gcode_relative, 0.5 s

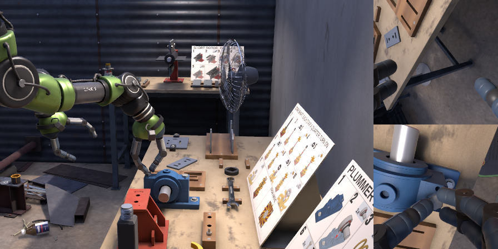R 462 56 919, -3 -1 -100, -100 -4 3, 4, tips 0 -11 146, 12 10 147, -12 10 147. L 282 244 938, 70 14 -70, -68 -19 -71, 80, tips 0 50 145, 12 -48 146, -12 -48 146. Base. Camera 288 -1049 1350, 24 93 -27, 97 -25 0

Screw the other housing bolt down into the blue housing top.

T1 G91 G1 X0.3 Y0.4 Z-9.8 A-0.1 B-0.2 C-6.5 S4.2
T2 G91 G1 X-0.1 Y-0.3 Z0.1 A0.0 B0.0 C0.0 S80.3
